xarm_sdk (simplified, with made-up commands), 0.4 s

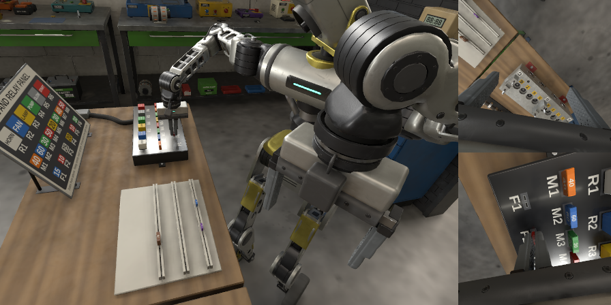R 167 -461 49, 0 0 -100, 83 -55 0, 4. L 464 193 368, 0 0 -100, 0 100 0, 110. Base. Camera 695 229 634, -62 -48 -62, -65 75 8
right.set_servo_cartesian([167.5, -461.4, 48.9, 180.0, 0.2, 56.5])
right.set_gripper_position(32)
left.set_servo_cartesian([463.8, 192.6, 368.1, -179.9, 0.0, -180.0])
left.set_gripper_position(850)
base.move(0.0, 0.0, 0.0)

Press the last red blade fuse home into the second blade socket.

right.set_servo_cartesian([167.6, -461.3, 40.0, 179.9, 0.1, 56.5])
right.set_gripper_position(1)
left.set_servo_cartesian([464.1, 191.9, 368.0, -180.0, 0.0, -180.0])
